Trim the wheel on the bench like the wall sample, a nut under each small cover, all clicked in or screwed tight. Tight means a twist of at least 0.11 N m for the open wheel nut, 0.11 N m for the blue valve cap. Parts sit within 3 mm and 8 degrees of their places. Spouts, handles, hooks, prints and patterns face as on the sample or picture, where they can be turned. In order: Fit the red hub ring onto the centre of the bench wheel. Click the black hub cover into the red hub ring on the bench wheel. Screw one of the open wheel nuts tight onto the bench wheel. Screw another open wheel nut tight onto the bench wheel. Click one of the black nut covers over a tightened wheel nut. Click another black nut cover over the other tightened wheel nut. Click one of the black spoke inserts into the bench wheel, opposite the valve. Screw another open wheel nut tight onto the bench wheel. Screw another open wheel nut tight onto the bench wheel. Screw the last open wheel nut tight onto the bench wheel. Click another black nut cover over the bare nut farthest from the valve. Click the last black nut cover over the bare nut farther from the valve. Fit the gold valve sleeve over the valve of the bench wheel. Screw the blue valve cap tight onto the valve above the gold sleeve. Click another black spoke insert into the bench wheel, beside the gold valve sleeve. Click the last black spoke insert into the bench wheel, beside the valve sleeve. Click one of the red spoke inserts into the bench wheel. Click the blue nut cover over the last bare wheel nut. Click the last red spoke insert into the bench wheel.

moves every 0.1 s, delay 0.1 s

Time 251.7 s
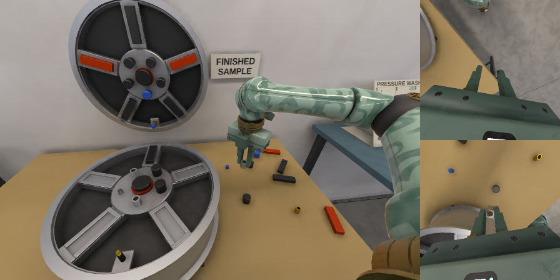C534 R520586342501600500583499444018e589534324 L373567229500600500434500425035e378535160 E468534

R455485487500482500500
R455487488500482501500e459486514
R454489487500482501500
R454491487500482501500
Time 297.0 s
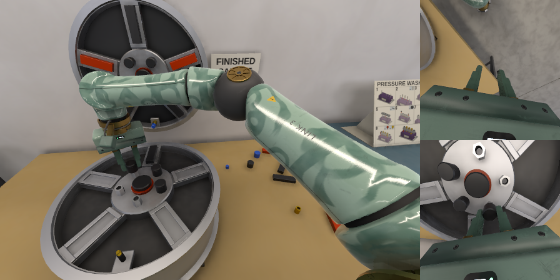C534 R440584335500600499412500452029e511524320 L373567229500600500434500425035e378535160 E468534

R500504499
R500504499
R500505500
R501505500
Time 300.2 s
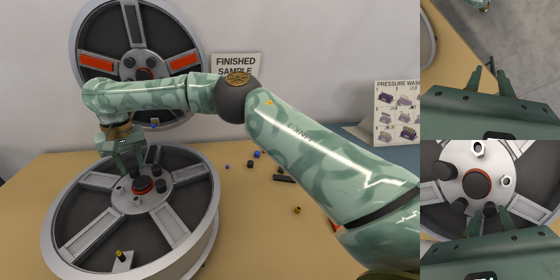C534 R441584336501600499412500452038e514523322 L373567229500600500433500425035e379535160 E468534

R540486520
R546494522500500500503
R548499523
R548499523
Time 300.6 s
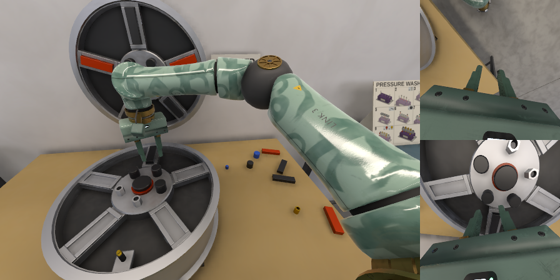C534 R459580345500600500412500452041e532520328 L373568229500600500433500425035e378535160 E468534

R548500523
R548501523
R548504524
R547508523500500500503
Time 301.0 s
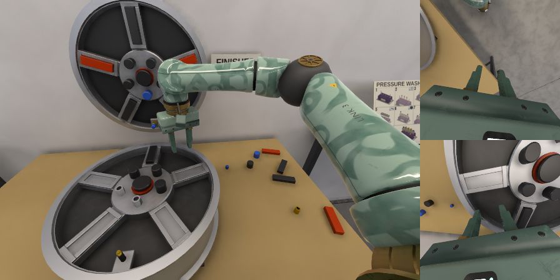C534 R480581356500600500412500452041e550522332 L373567229500600500433500425035e378535160 E468534

R546512522
R545515522
R544520522
R542523521
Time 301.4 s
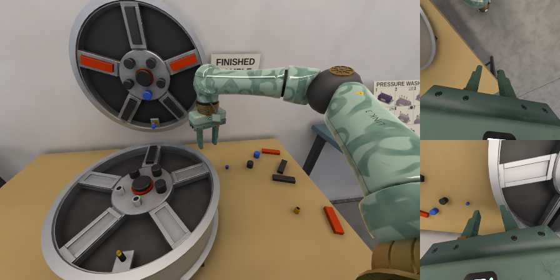C534 R500587366499600499412499452044e566528332 L373567229500600500434500425035e378535160 E468534

R541525520
R541526520501500499503e520512497
R541527520
R541526520
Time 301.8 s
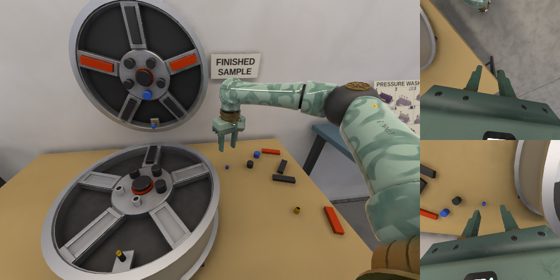C534 R519598375500600500412500452047e576534330 L373567229500600500434500425035e378535160 E468534

R540526520500500500500
R539527519
R535526517
R530524515
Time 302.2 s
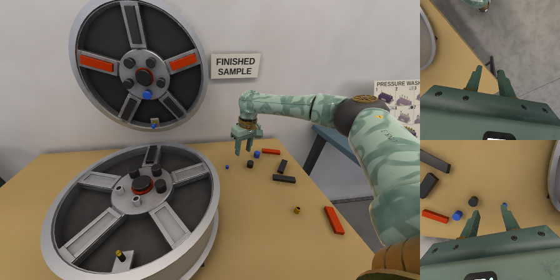C534 R536610384500600499412500452047e581541329 L373567229500600500434500425035e378535160 E468534

R522522511
R514520507
R506515503
R502509501
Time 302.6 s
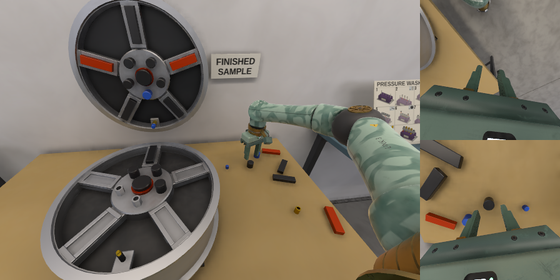C534 R545620389500600499412500452047e580546329 L373567229500600500434500425035e378535160 E468534

R500504500
hold
hold
hold
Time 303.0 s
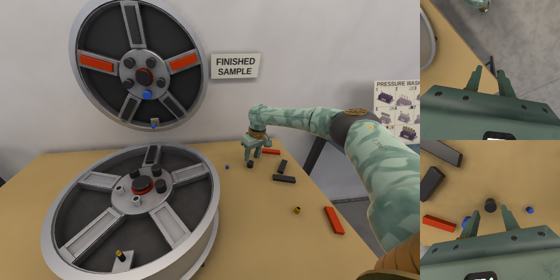C534 R545622389500600500412500452047e580546329 L373567229500600500433500425035e378535160 E468534

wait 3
R500506499
R500513499
R500516500
R500515500
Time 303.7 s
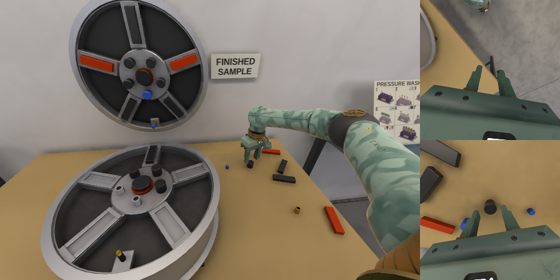C534 R545625389500600500412500452047e579548329 L373567229500600500433500425035e378535160 E468534

R499511499
R500506499
hold
hold
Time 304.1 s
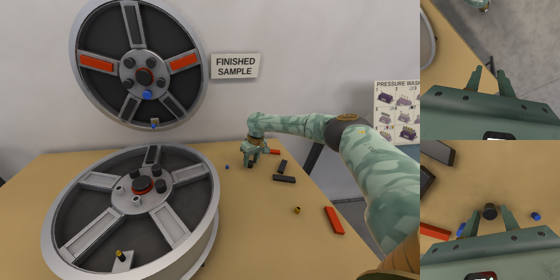C534 R545630389500600500412500452047e578550330 L373567229500600500433500425035e378535160 E468534

R500500500500500500460
R500500500500500500460
R500500499500500500468
hold
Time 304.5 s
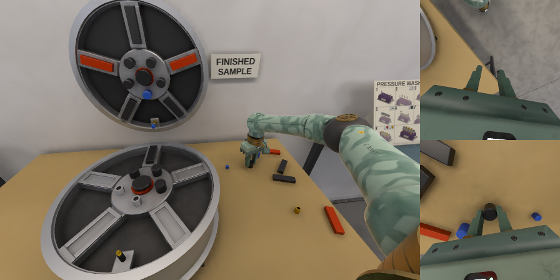C534 R545630389500600500412500452029e578550330 L373567229500600500434500425035e378535160 E468534

hold
hold
R500490500
R499479499500499500500
R493468495500496500500e506482498
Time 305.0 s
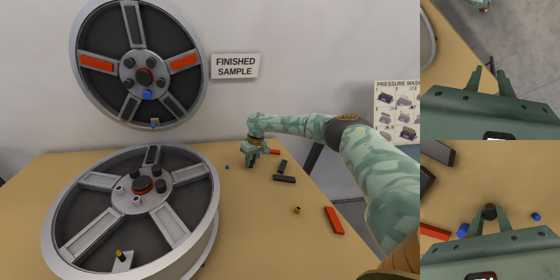C534 R544627388500600500412500452029e580548329 L373567229500600500434500425035e378535160 E468534

R485461489500493500500
R475460483500490500500
R468463479499489500500
R464465477499489500500
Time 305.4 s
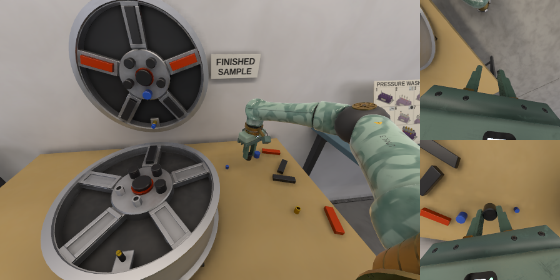C534 R536611383500600501419500442029e581540329 L373567229500600500434500425035e378535160 E468534

R462467476499488500500
R462468475500488500500
R462469475500489500500
R462469475499489500500e483481503
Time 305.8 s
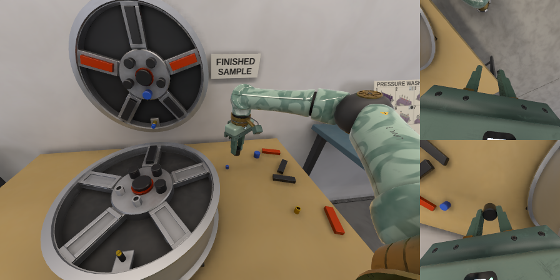C534 R520596373500600501430501428029e577534330 L373567229500600500434500425035e378535160 E468534

R462469476499488500500
R461470475500488500500
R460473474500489500500
R459478473499489500500
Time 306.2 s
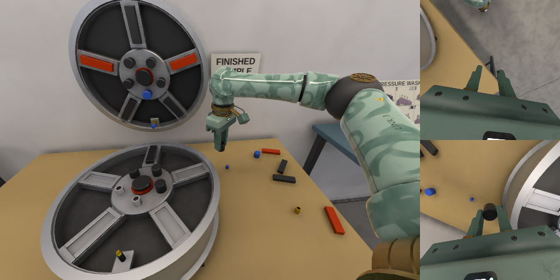C534 R503583361501600500444501417029e567525331 L373567229500600500434500425035e378535160 E468534

R457483472499489500500
R456488471500489501500
R455492471500489501500
R455496471500488500500
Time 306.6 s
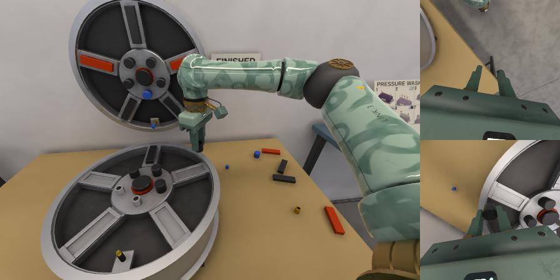C534 R484576349500600500459500409029e551521331 L373567229500600500434500425035e378535160 E468534

R454499471500488500500
R454500470500489501500
R455500470500489501500
R455500471500489501500
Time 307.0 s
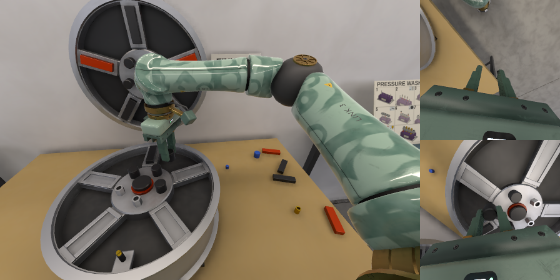C534 R463576336501600500476500403029e533520329 L373567229500600500434500425035e378535160 E468534

R455500472500489501500
R459502474500489500500
R464505476500491500500
R473508482500494501500
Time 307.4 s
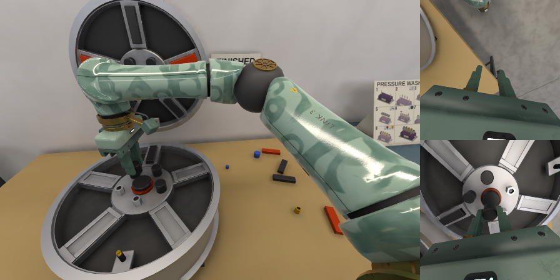C534 R444577323501600499492500400029e514522322 L373567229500600500434500425035e378535160 E468534

R481511488500496501500
R490511494500498501500
R497509498
R501504500
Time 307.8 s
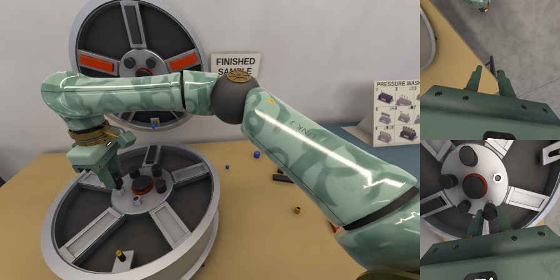C534 R437582319500600499498499400029e509526320 L373567229500600500433500425035e378535160 E468534

hold
hold
hold
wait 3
R500501500
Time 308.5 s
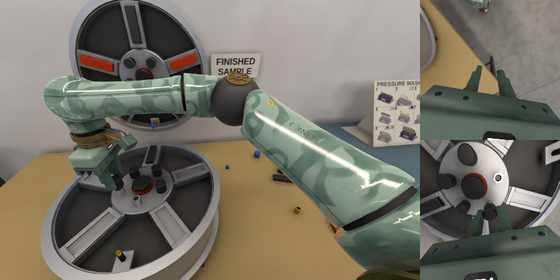C534 R437582319500600499498499400029e509526320 L373567229500600500434500425035e378535160 E468534

R501503500
R501504499
R501504499
R500505499
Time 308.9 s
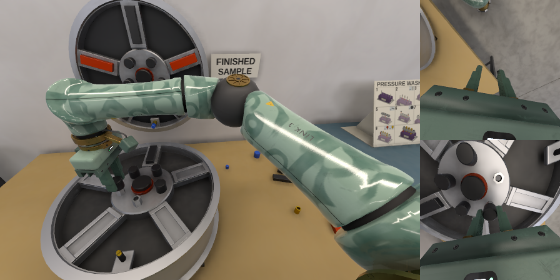C534 R437584319500600499498499400029e510527320 L373567229500600500434500425035e378535160 E468534

R500505500
R500505500
R501505500
R501504500
